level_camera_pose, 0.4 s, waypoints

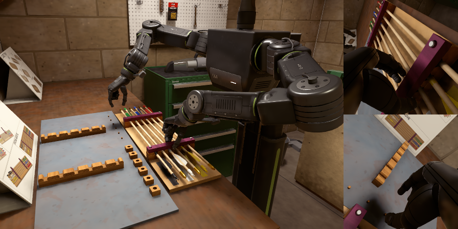R -221 333 972, 0 100 0, -90 0 -44, 20, tips 12 16 105, 12 63 106, 5 36 62, -8 33 55, -18 33 50. L 5 388 737, -33 94 -14, 40 0 -92, 35, tips 13 -17 105, 19 -66 105, 6 -63 106, -8 -35 51, -18 -34 46. Base. Camera 445, 0 36 93, 100 -1 0
R445583493500600500410500456020t500500500i500500500m500500500r500500500l500500500 L501597434467594486540500408035t500500500i500500500m500500500r500500500l500500500 B500500500

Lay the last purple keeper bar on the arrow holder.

R446579497500600500410500456025t500497500i500503500 L501592434467594486540500408037t500503500i501500501m500498500r500501504l501500503
